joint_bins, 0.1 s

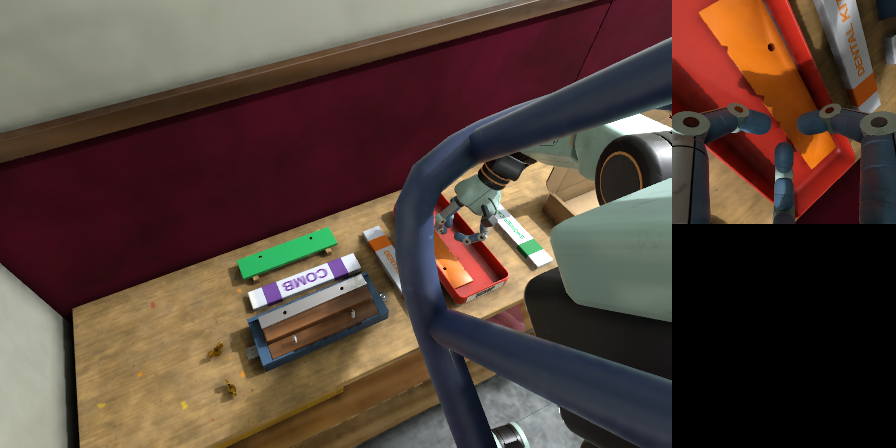R joints 15 23 95 32 64 -69, 474 -17 47, -2 45 -89, 81 53 25, 26, tips 0 -21 133, 18 11 132, -18 11 133. Torso joints 164. Base. Camera 2 374 783, 61 -18 -77, -31 -95 -3

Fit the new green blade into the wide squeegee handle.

128 127 127 128 129 129 48 128 128 128 128 128 128 128 128 128 128 128 128 128
